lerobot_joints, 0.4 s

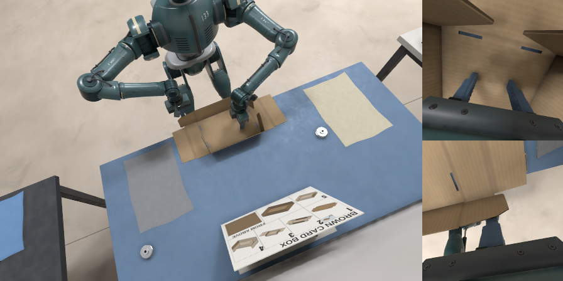R joints 105 52 -124 136 -101 68 86, 301 -191 834, 0 0 -100, -5 -100 0, 0. L joints 82 22 -101 92 82 -76 -21, 450 56 795, 0 -1 -100, 100 -4 0, 60. Torso joints 343. Base. Camera 945 -194 1776, -43 7 -90, 40 91 -11
{"right_j1.pos": 104.5, "right_j2.pos": 52.0, "right_j3.pos": -124.3, "right_j4.pos": 136.2, "right_j5.pos": -100.8, "right_j6.pos": 68.0, "right_j7.pos": 86.4, "right_grip.pos": 0, "left_j1.pos": 82.2, "left_j2.pos": 22.3, "left_j3.pos": -100.8, "left_j4.pos": 92.5, "left_j5.pos": 82.2, "left_j6.pos": -76.3, "left_j7.pos": -20.7, "left_grip.pos": 54, "t1.pos": 343.1, "forward.pos": 0.0, "left.pos": 0.0, "turn_left.pos": 0.0}

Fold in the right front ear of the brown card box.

{"right_j1.pos": 103.9, "right_j2.pos": 50.5, "right_j3.pos": -122.4, "right_j4.pos": 127.6, "right_j5.pos": -96.4, "right_j6.pos": 67.7, "right_j7.pos": 78.6, "right_grip.pos": 0, "left_j1.pos": 81.6, "left_j2.pos": 22.2, "left_j3.pos": -101.2, "left_j4.pos": 92.0, "left_j5.pos": 81.7, "left_j6.pos": -75.6, "left_j7.pos": -20.9, "left_grip.pos": 54, "t1.pos": 342.6, "forward.pos": 0.0, "left.pos": 0.0, "turn_left.pos": 0.0}
